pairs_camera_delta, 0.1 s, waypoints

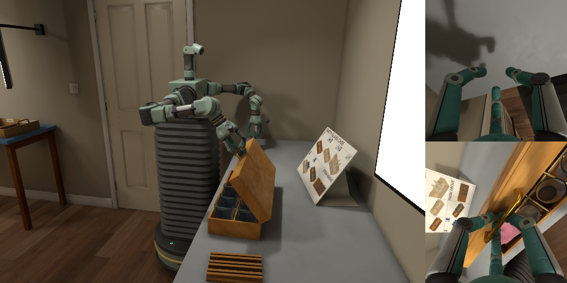R 123 44 1250, 58 81 10, -78 51 36, 9, tips 0 -12 147, 11 7 147, -11 7 147. L 301 -41 2045, 1 95 30, -5 30 -95, 40, tips 0 28 147, 24 -14 147, -24 -14 146. Base. Camera 670, -1 -96 -29

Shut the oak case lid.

R: position x=-43 y=+29 z=+20 rotation rx=-0.1 ry=+0.2 rz=-1.3 grip=-1 thumb thumb_x=+0 thumb_y=+0 thumb_z=-1 index index_x=-1 index_y=-1 index_z=-1 middle middle_x=+0 middle_y=-1 middle_z=+0 | L: position x=+0 y=+0 z=+0 rotation rx=-0.3 ry=+0.3 rz=+0.2 grip=+1 thumb thumb_x=+0 thumb_y=+0 thumb_z=+0 index index_x=+0 index_y=+0 index_z=+0 middle middle_x=+0 middle_y=+0 middle_z=+0 | base forward=+0 left=+0 turn_left=+0.0
